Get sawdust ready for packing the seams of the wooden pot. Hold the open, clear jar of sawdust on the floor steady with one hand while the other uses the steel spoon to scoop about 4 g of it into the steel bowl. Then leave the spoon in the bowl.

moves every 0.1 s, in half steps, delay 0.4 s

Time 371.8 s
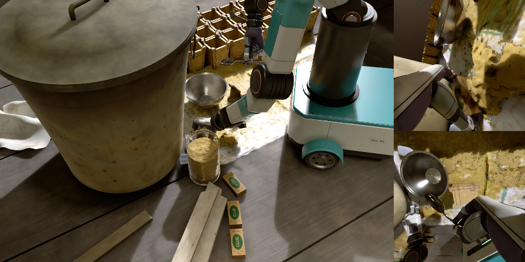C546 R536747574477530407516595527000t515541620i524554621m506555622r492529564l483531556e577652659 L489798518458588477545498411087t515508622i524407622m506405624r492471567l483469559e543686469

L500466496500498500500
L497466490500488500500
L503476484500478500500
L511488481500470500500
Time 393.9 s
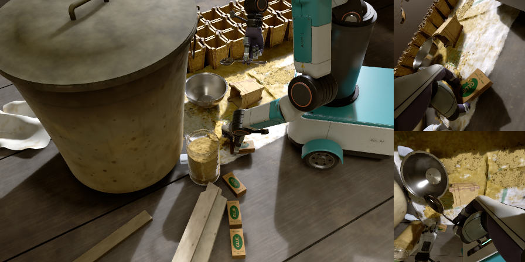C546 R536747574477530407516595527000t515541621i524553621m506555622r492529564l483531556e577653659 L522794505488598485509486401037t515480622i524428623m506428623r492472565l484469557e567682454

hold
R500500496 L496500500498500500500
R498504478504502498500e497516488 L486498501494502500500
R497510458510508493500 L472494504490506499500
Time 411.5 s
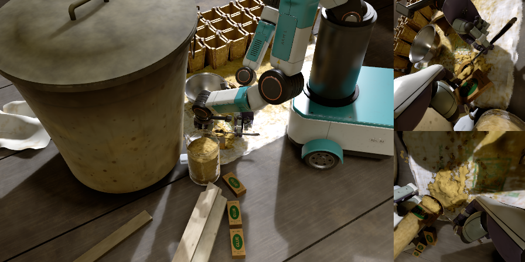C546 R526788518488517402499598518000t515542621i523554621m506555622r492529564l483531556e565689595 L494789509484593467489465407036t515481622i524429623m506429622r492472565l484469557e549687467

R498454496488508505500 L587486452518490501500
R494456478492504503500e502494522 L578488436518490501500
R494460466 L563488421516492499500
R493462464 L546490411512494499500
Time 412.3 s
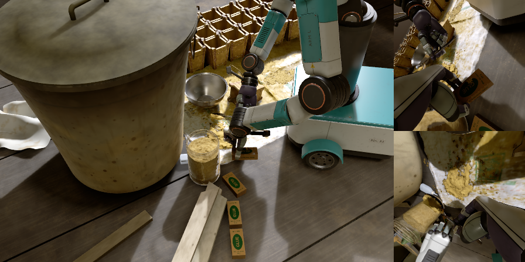C546 R525769518478499402493600500000t515541621i523554621m506555622r492529564l483531556e577688609 L523784487488597478500477403036t515481622i524429623m506429622r492472565l484469557e571675444

R496468466 L514496445506498500500
R494466464500500498500 L511498461506498500500
R489464461502500496500 L504498478
R489466455502500494500 L501498490
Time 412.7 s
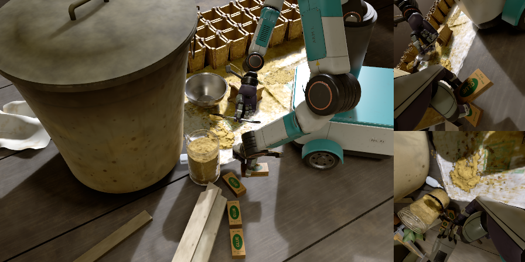C546 R524763511478500402493600501000t515541621i523554621m506555622r492529564l483531556e568687612 L529783469489598484503484401036t515481622i524429623m506429622r492472565l484469557e572665431

R491468451501500488500
R488468445501500482500
R487468437500498476500e478504449 L502500500
R485472433500498472500e464502446
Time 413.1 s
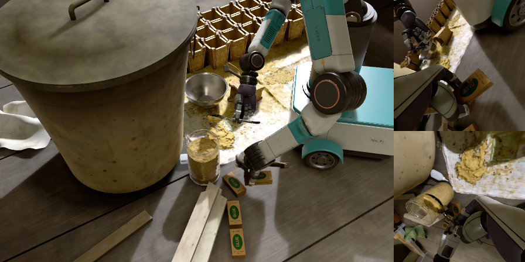C546 R522755502478501402496600502000t515541621i523554621m506555622r492529564l483531556e575689606 L531782460489599487504488401036t515481622i524429623m506429622r492472565l484469557e574663430

R483474433500498468500
R483476435500498466500
R482480449498500466500t501511495i499495498
R484488473492504467500
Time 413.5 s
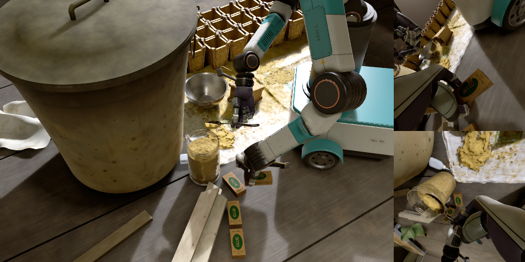C546 R519748489479505402511599502000t516541621i523554621m506555622r492529564l483531556e575690596 L532782460489599487504488401036t515481622i524429623m506429622r492472565l484469557e574663430

R483492491488508469500e473494490
R484494501486510469500e470494502
R484494503486510469500e468494506
R484496503486508469500e470494504
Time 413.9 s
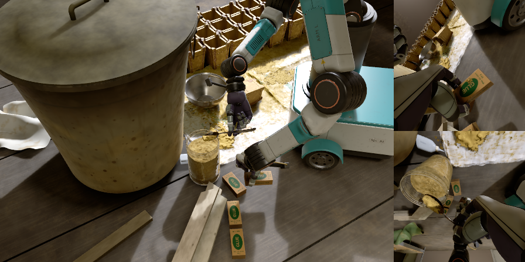C546 R516744477481508402537593501000t515541621i523554621m506555622r492529564l483531556e566690583 L532782460489599487504488401036t515481622i524429623m506429622r492472565l484469557e574663430

R482496503486510471500e472494502
R484494503486510471500e476494500
R484494505486508469500e478494498
R484494503486510469500e480494495
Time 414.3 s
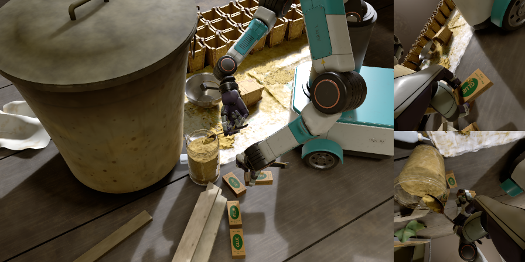C546 R512743477475503403557581488000t515541621i523554621m506555622r492529564l483531556e560689582 L532782460489599487504488401036t515481622i524429623m506429622r492472565l484469557e574663430

R484496503486510469500e481492493
R484496503486510469500e481492491
R484494503486510469500e481492491
R486494503486510469500e483492489
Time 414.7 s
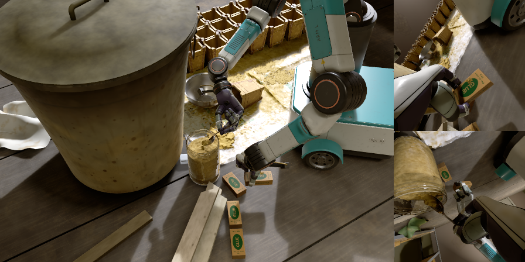C546 R508742478468499405573563475000t515541621i523554621m506555622r492529564l483531556e555687582 L532782460489599487504488401036t515481622i524429623m506429622r492472565l484469557e574663430

R484494503488510471500e483492489
R486496503488508475500e483494489
R488496503490506479500
R492496501493504486500
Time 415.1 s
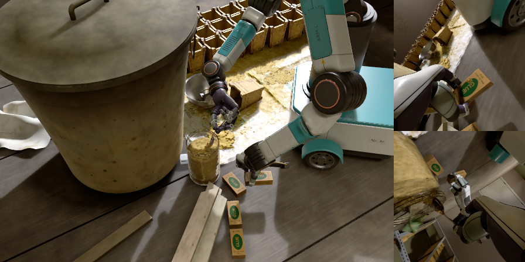C546 R504741478460498408583541463000t515541621i523554621m506555622r492529564l483531556e550686580 L532782460489599487504488401036t515481622i524429623m506429622r492472565l484469557e574663430

R496498500495502492500
hold
R502496500502500504500
R508488501503496510500
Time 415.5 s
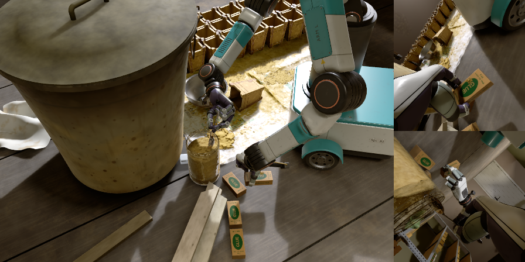C546 R501740479455498411587522456000t515541621i523554621m506555622r492529564l483531556e547684578 L532782460489599487504488401036t515481622i524429623m506429622r492472565l484469557e574663430

R512484503505490516500
R514480505508486524500
R518474503508482527500
R522472504508480529500
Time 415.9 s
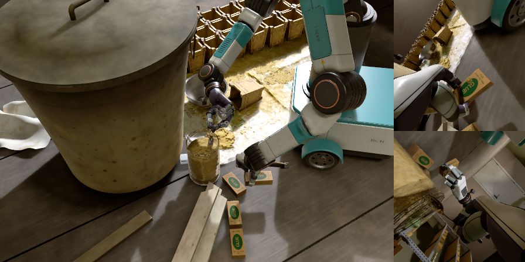C546 R501739479455498411587521455000t515541621i523554621m506555622r492529564l483531556e547684578 L532782460489599487504488401036t515481622i524429623m506429622r492472565l484469557e574663430

R521476511510482529500
R524484520512482527500
R524494532514482527500
R525504546518484527500
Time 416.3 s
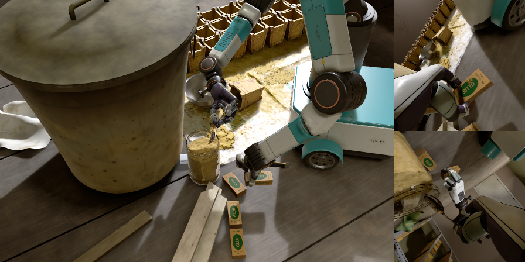C546 R505734480466496406586539467000t515541621i523554621m506555622r492529564l483531556e547685585 L532782460489599487504488401036t515481622i524429623m506429622r492472565l484469557e574663430

R528510554520484527500
R530510554520482525500
R528514552520484525500
R526520552520484525500
